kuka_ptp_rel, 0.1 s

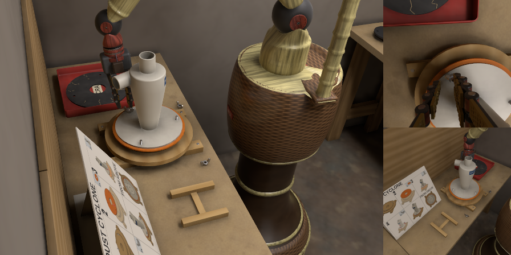R joints 6 23 34 86 10 43 -109, 585 -26 122, -9 13 -99, -99 -8 8, 24. Torso joints 263. Camera 672 1126 992, -21 -73 -65, -97 24 5

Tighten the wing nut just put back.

PTP_REL {A1 -0.26, A2 -0.85, A3 0.56, A4 0.63, A5 -0.70, A6 -0.96, A7 -6.34}
GRIP(30.5)
